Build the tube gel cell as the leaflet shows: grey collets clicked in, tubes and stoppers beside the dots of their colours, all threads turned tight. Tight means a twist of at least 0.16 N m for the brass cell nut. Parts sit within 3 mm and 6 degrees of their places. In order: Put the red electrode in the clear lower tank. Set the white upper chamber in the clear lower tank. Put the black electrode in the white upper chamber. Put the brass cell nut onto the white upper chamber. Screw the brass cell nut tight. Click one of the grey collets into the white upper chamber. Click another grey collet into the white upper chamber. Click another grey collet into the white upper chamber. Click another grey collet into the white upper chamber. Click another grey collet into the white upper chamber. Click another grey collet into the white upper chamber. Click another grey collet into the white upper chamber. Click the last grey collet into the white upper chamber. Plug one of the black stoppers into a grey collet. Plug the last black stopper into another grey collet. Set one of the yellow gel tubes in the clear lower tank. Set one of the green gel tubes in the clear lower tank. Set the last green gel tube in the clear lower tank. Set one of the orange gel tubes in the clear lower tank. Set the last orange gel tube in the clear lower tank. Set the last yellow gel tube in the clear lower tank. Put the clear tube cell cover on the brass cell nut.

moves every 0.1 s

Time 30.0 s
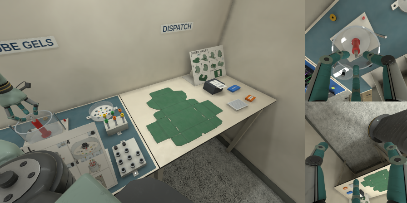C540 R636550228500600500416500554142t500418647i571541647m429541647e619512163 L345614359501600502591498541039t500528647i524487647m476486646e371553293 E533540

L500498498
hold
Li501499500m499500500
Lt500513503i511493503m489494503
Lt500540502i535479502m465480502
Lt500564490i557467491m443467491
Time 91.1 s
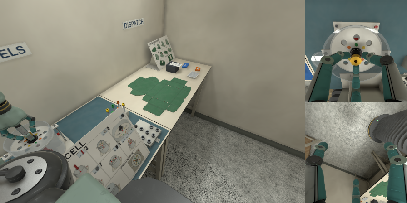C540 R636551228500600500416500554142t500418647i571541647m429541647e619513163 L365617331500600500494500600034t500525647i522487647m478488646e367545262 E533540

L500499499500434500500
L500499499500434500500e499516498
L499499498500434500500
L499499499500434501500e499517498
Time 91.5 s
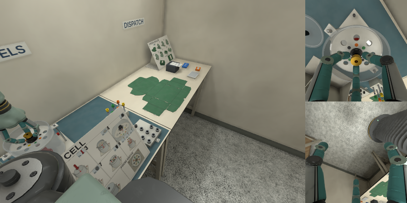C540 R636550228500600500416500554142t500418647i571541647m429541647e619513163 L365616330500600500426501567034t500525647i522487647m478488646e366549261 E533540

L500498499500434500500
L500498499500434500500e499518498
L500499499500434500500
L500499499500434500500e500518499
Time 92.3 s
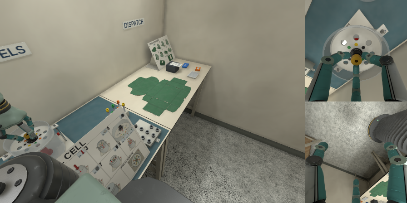C540 R636551228500600500416500554142t500418647i571541647m429541647e619513163 L365617331501600500433501426031t500523647i520488647m480488646e366562261 E533540

L500500499500435500500t500495500e502519502
L500499499500453500500t500495500i495503500m504502500
L500498499500475500500t500497500i495503500m504502500
Lt500499499i498501499m501501499
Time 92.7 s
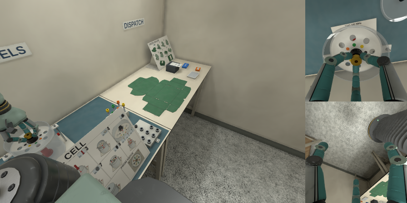C540 R636551228500600500416500554142t500418647i571541647m429541647e619513163 L365617331500600500478500403024t500520647i517491648m482489647e367567261 E533540

L500499499t500494497i492504496m506505497
Lt500489495i486507492m512508493
Lt500486494i483509490m516510491
hold
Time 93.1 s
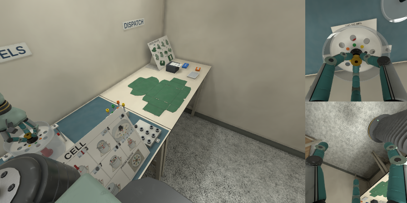C540 R636551228500600500416500554142t500418647i571541647m429541647e619513163 L365617330500600500478500402022t500519646i516491646m483490646e367567261 E533540

L500498499500512500500
L500498499500534500500e499491499
L500498499500555500500
L500498499500567500500
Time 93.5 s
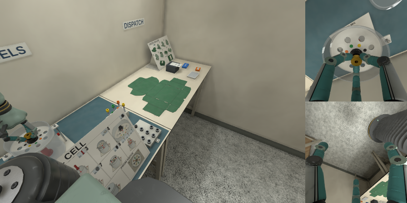C540 R636551228500600500416500554142t500418647i571541647m429541647e619513163 L365617330500600500441500420022t500519646i515490646m483491646e366565261 E533540

L500498499500570500500e499481499
L500498499501571500500
L500498499501571500500
L500499499500571500500e499480500
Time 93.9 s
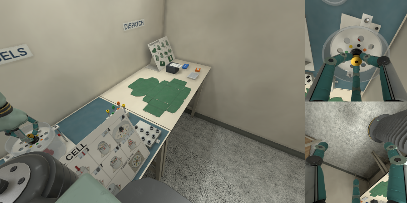C540 R636553228500600500416500554142t500418647i571541647m429541647e620515163 L365619330500600500400500490022t500519646i515490646m483491646e366559260 E533540

L500498499500570500500
L500498500500570500500e501483502
L500498500500570500500i486510492m516508492
L501499500500571500500e501484503
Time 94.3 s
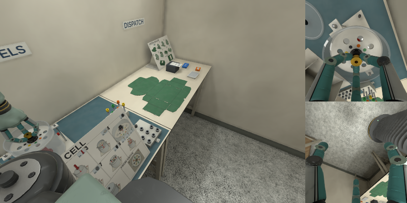C540 R636550228500600500416500554142t500418647i571541647m429541647e619513163 L365616331500600500425500567021t500519646i515491646m483491646e366550261 E533540

L501498499500571500500
L501498499500571500500e501484502
L501499499500571500500
L501498499500571500500e501489503
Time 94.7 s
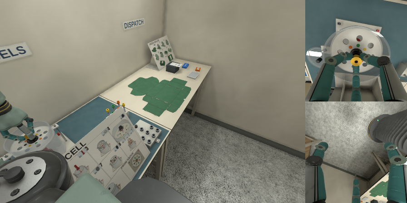C540 R636551228500600500416500554142t500418647i571541647m429541647e620513163 L365617331500600500500500600022t500519646i516491646m483490646e367545262 E533540

L501498499500570500500
L501498499499570500500
L501498498500570500500e502488503
L501498498500571500500
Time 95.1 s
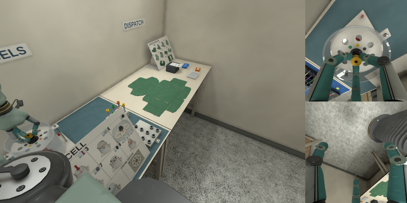C540 R636552228500600500416500554142t500418647i571541647m429541647e620514163 L365618331499600500566501575022t500519646i516491646m483490646e367541263 E533540

L501498498500558499500t500494497i492505496m508505496
L501498498500536500500t500501500i500501500m500501500
Lt500502500i501499500m499499500
L500499498500503500500t500503500i502499500m498499500
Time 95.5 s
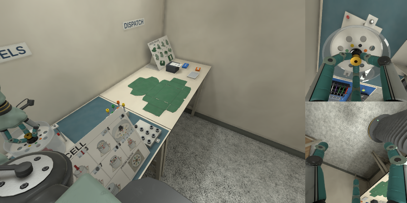C540 R636551228500600500416500554142t500418647i571541647m429541647e619513163 L365617330499600500595500532026t500521646i518489647m482489646e368538263 E533540

L500499499500488500500t500504500i503499500m497498500e499506499
L500499499500467500500i503499499m497498500
L500499499500448500500m498499500
L499499499500438500500t500501500i502499500e498511497
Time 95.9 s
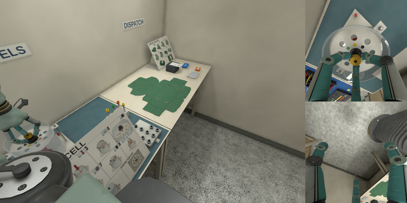C540 R636551228500600500416500554142t500418647i571541647m429541647e619513163 L365617331500600500575500566032t500524646i521488646m479488646e367540263 E533540

L499499499500435500500t500501500m499500500
L500499499500434500500e498514497
L500499498500434500500t500501500
L500499499500434500500e498515497
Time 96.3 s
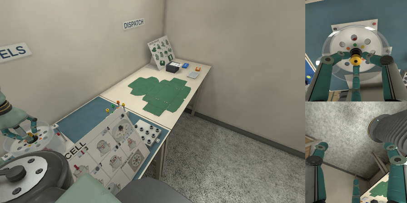C540 R636551228500600500416500554142t500418647i571541647m429541647e619513163 L365617330500600500508500600034t500525646i521488647m479488646e367544262 E533540

L499498499500434500500
L499499499500434501500
L500500499500434501500e499515498
L500499499500435500500
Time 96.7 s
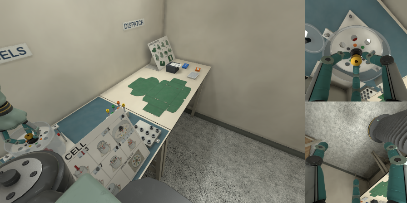C540 R636552228500600500416500554142t500418647i571541647m429541647e620514163 L365618331500600499435500576034t500525647i521488647m479488646e366549262 E533540

L500499499501435500500
L499498499500434500500e499517499
L500498499500434500500
L500499499500434500500
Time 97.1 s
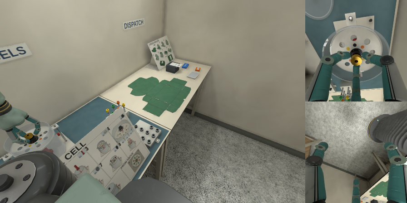C540 R636552228500600500416500554142t500418647i571541647m429541647e619514163 L365618331500600500400500509034t500525647i521488647m478488646e366555261 E533540

L500499499500434500500e500517500
L500499499500434500500
L500499499500434500500e501522500
L500498499500434500500
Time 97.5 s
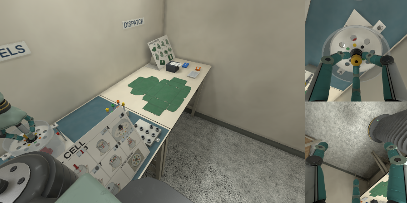C540 R636550228500600500416500554142t500418647i571541647m429541647e619513163 L365616331500600500423500436034t500525647i521488647m478488646e366560261 E533540

L500498499500434500500t500495500i495503500m504502500
L500500499500432500500e502520503
L500499499500443500500t500495500i495503500
L500499499500464500500t500495500i495503500m504502500
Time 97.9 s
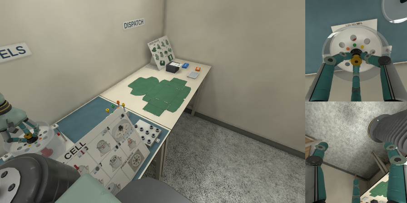C540 R636551228500600500416500554142t500418647i571541647m429541647e619513163 L365617331500600500486500401025t500521647i517490647m482489646e367567261 E533540

Lt500500499i495503500m501501500
Lt500496498i494503497m505504498
Lt500491496i488506493m511507494
Lt500490496i488506493
Lm511507494
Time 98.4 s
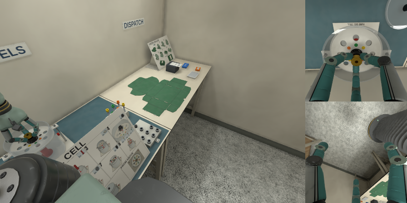C540 R636551228500600500416500554142t500418647i571541647m429541647e619513163 L365617331500600500493500400022t500520646i516492647m483490646e367568261 E533540

L499498498500504500500
L499498498500523500500
L500498499500545500500i488506493m511508494e499489498
L500498499500562500500t500490496i487507493m512508494
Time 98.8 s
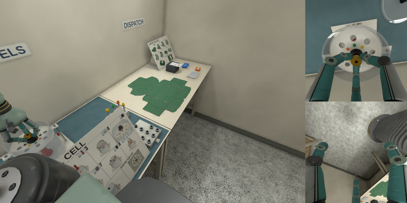C540 R636551228500600500416500554142t500418647i571541647m429541647e619513163 L365617330500600500471500404022t500519646i515491647m483490646e366566261 E533540

L500498499501569500500t500489495i486509491m514508492
L499498499500571500500i486509492m515508492e498477498
L499498499500571500500t500488495i485509492m516508492
L500498499500571500500e500481500
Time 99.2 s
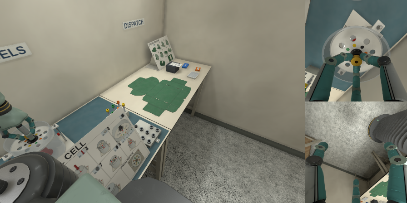C540 R636551228500600500416500554142t500418647i571541647m429541647e619513163 L365617330500600500410500456022t500519646i515491646m483491646e366558261 E533540

L500498499500571500500
L500498500500571499500i485510491e500483501
L500499500500570500500
L500498499500570500500
